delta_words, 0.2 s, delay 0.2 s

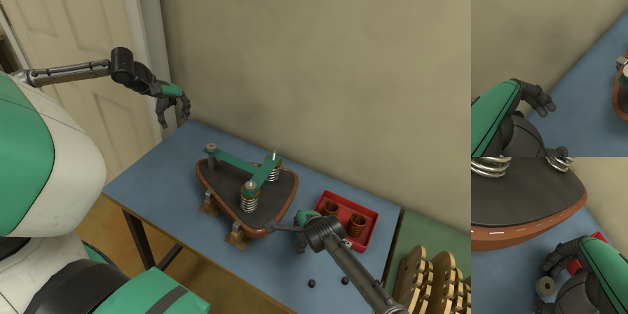R 184 696 422, 1 100 -1, 15 1 99, 40, tips 15 20 124, 24 74 126, 6 74 125, -10 40 66, -22 39 59. L -164 516 699, 0 100 1, -71 0 -71, 50, tips 15 -14 124, 24 -79 126, 7 -79 125, -10 -40 66, -22 -39 60. Base. Camera 1514, 2 69 73, 100 -2 0

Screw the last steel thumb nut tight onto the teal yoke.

R right 0 close 11t500505500i499494500m500495500r500500500l500500500 L right 0 open 1t500501500i500500500m500500500r500500499l500500500 B500500500
